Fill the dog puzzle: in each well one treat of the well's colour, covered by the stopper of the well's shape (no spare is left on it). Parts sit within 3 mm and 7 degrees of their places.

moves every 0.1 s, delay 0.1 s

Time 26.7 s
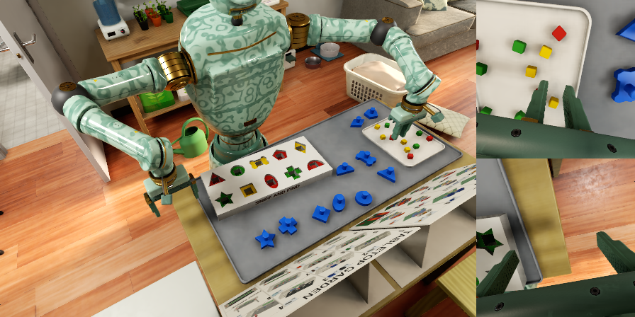C547 R434672363500600500411500454110e375602402 L626687433499600500406500467022e616622504

L518508505
L507509502
hold
hold
hold
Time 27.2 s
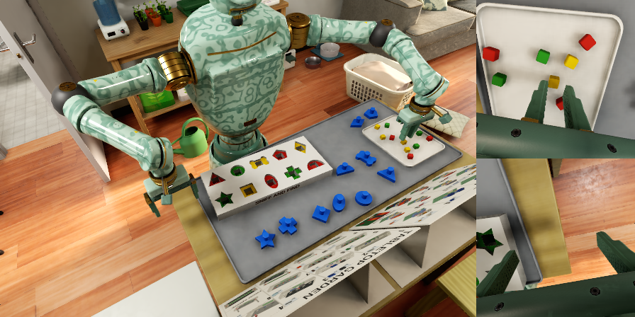C547 R434673363500600500411500454110e375602402 L631690435500600500405500467022e615624505

hold
L501504501
L502508502500499500500
L501509501
L500508500
L500506500
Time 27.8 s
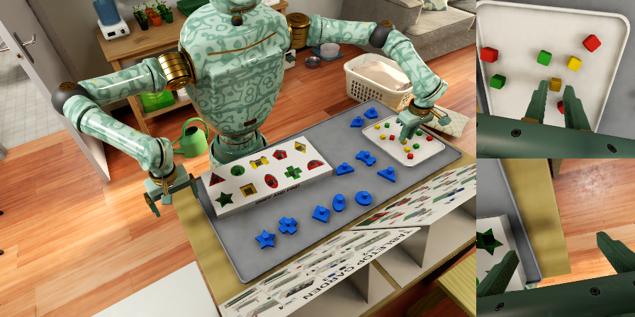C547 R434672363500600500411500454110e375602402 L632693435500600500406500467022e615625504

L500504501
L500502501
hold
hold
L499499500499500500497
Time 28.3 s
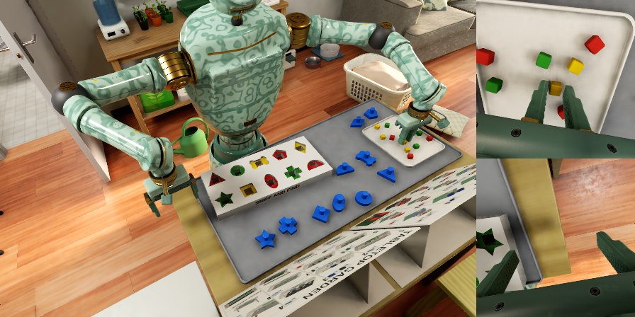C547 R434672363500600500411500454110e375602402 L632695435500600500406500466022e615626504

L500499500499500500496
hold
L500500501500500500497
hold
L499500500500500500497
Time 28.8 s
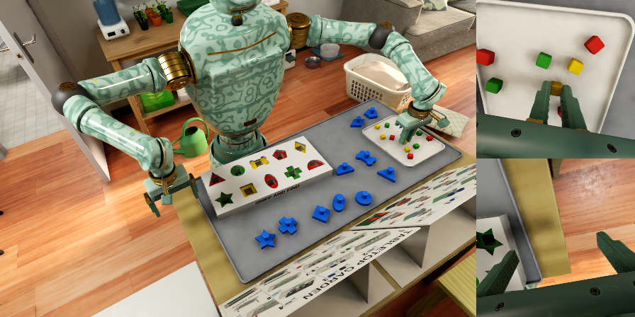C547 R434673363500600500411500454110e375602402 L632695435500600500406500467016e615626505

hold
hold
L500499501500500500496
L500499501500500500509
hold
hold
L500500500
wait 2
L500493500
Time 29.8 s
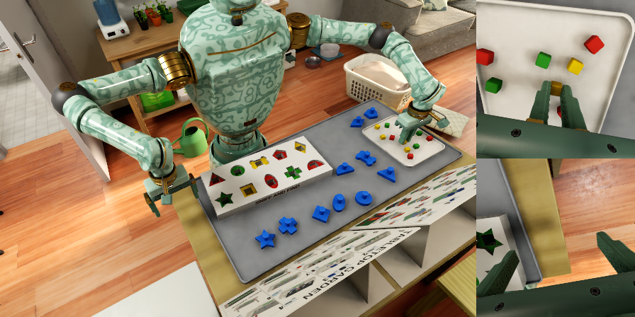C547 R434672363500600500411500454110e375602402 L632695435500600500406500467015e615626504

L498486500
L488484500500503500500
L476486500500507500500
L467490499501511500500
L463494499501514501500
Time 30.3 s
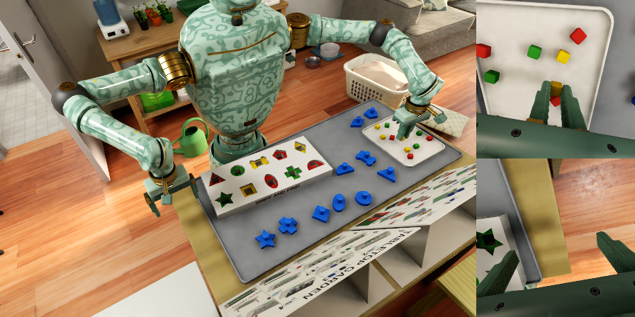C547 R434672363500600500411500454110e375602402 L627689435501600499404500472015e616624506

L463496499500516501500
L463497499500517501500e500496498
L462498499500518501500
L462498499500518501500
L462498499500518500500
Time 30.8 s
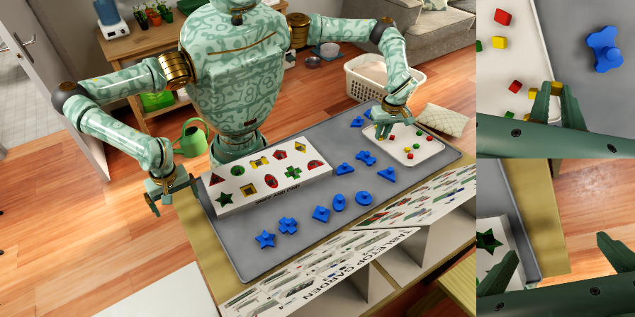C547 R434673363500600500411500454110e375602402 L604687434500600500400500506015e616623505

L462498499500518500500
L462499499500517501500
L461499499500518501500
L462498499500518500500
L463498499500517500500
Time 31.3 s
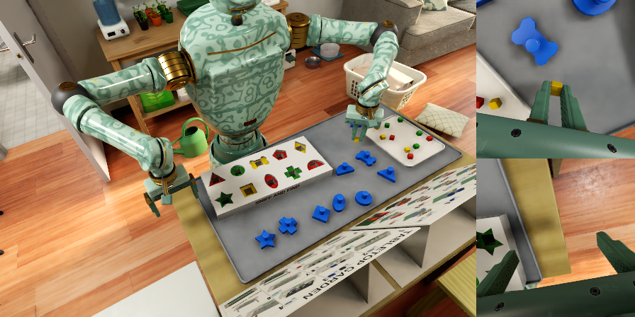C547 R434673363500600500411500454110e375602402 L583686433500600500408500539015e614624497

L463499499500518501500
L462499499500518501500
L462498499500517500500
L463498499500517500500
L463499499500518501500
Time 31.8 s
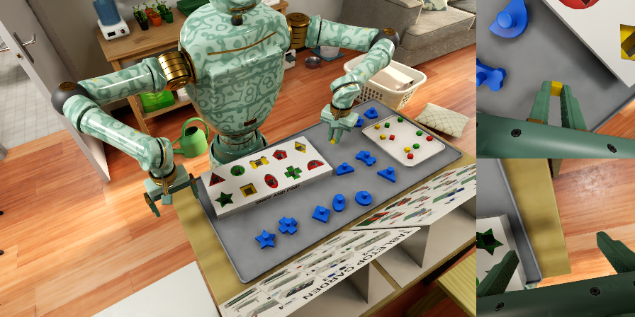C547 R434672363500600500411500454110e375602402 L564686433500600500424501565015e612625487

L463499499500518501500
L464498499500517500500
L465498499500516500500
L470499500500514501500
L476499500500511501500
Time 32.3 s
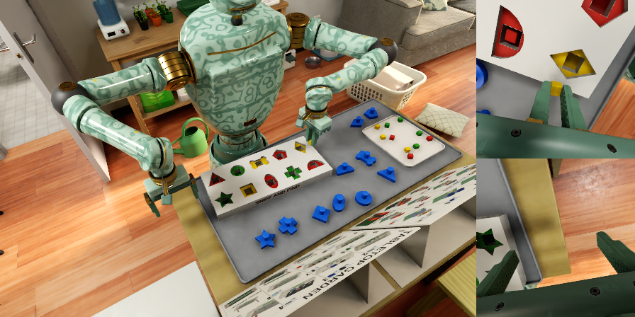C547 R434673363500600500411500454110e375602402 L544685432501600500450500587015e604626471

L484499500500507500500
L491499500500505500500
L496499500
hold
hold
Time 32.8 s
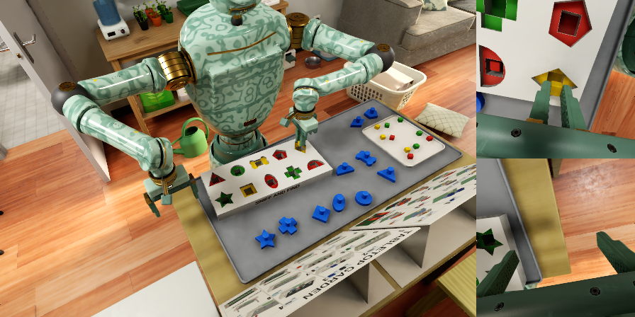C547 R434673363500600500411500454110e375602402 L536685432500600500462500593015e600626465

L500504500
L501508500
L501511501
L500512501499499500500
L500511500
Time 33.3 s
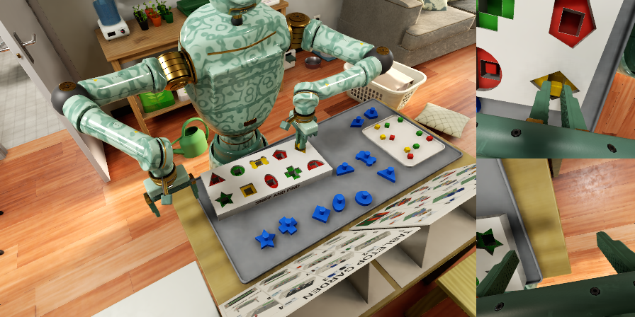C547 R434673363500600500411500454110e375602402 L536690432500600500462500592015e600630466

L500508500
L500504500
L500502501500500500510
L500500501500500500503
L500500501500500500497
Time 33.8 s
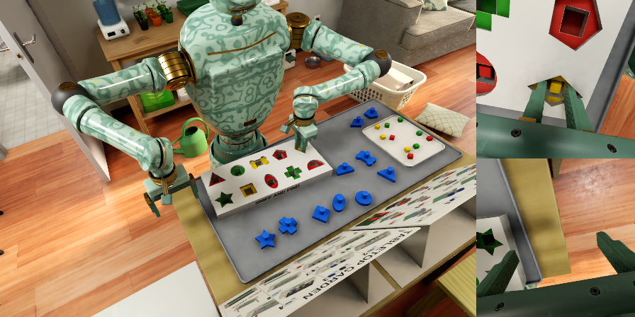C547 R434673363500600500411500454110e375602402 L536692432500600500461500592021e600632466

hold
hold
L500499500
hold
hold
L499500500500500500497
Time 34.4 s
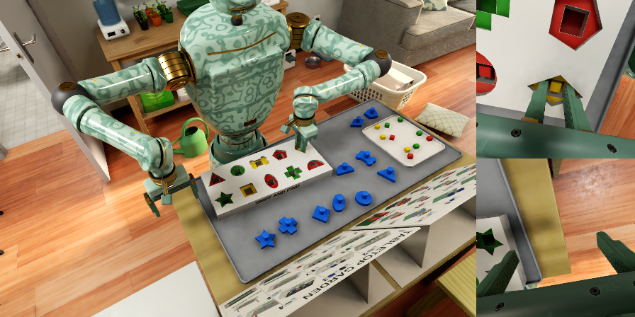C547 R434673363500600500411500454110e375602402 L536692431500600500461500592022e600632466

hold
L500499501
hold
hold
L501491501
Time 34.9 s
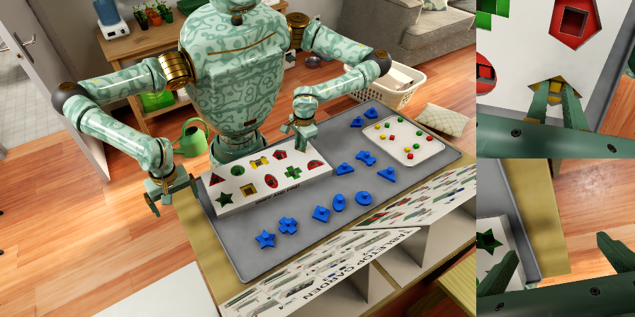C547 R434672363500600500411500454110e375602402 L536692432500600500461500592019e600632466

L504483502
L518484506500498500500
L534489511500495500500
L543493514500492500500
L546496515500489500503
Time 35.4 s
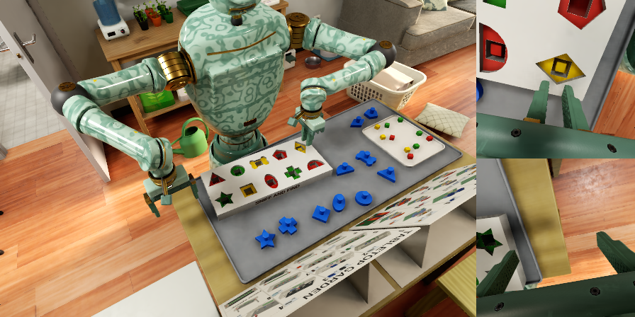C547 R434673363500600500411500454110e375602402 L547686435500600499456500590019e608626478

L546498515501487500500
L547499515501487499500
L548499515500487499500
L547499515500486499500
L546500515500486500500
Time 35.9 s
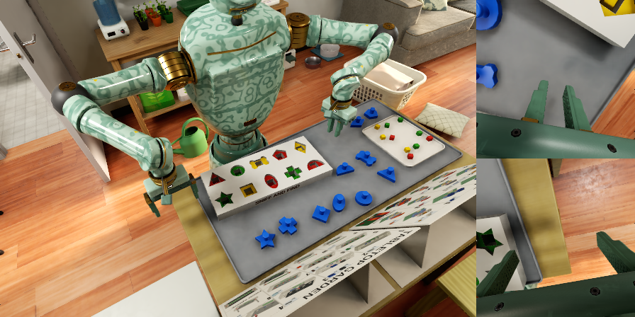C547 R434673363500600500411500454110e375602402 L570685442500600500438500578022e615624500

L547500515500487500500
L547500515501487499500
L546500515501486499500
L547501515500486499500
L547501515500487499500
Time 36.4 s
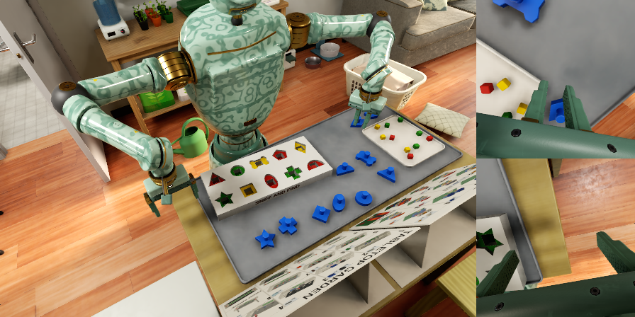C547 R434673363500600500411500454110e375602402 L599685451499600500418499557022e615621523

L546502515500487499500
L543503514500487499500
L537505512500489499500
L529507509500492500500
L517508505500494500500
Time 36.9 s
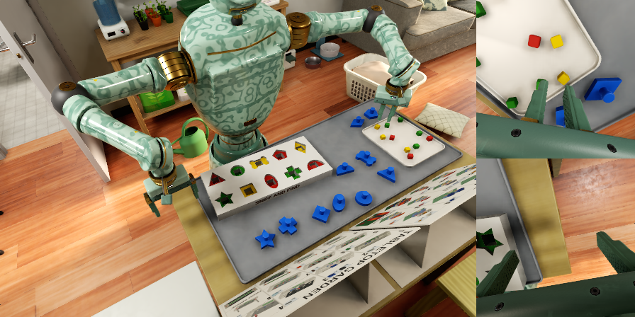C547 R434672363500600500411500454110e375602402 L621687458500600500408500538022e614621530

L506508502500496499500
L500505501
hold
hold
hold
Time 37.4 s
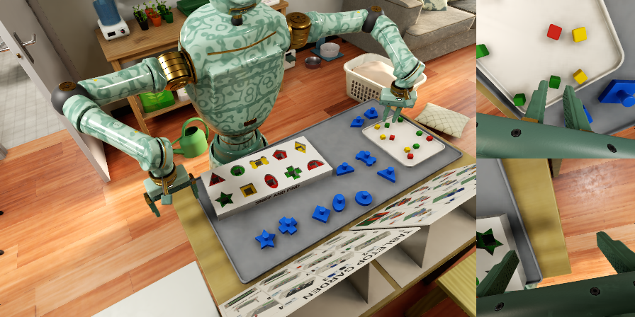C547 R434672363500600500411500454110e375602402 L625690460500600500405500532022e614621530

L501504500
L501508500
L501509500
L500508501500499500500
L499506501
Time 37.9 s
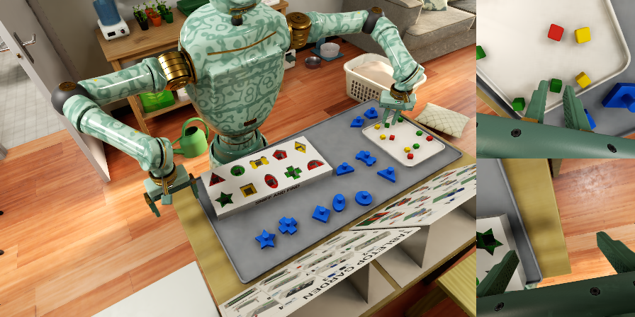C547 R434673363500600500411500454110e375602402 L626694460500600500405500532022e614622529

L500504500
hold
hold
L500500501500500500497
hold
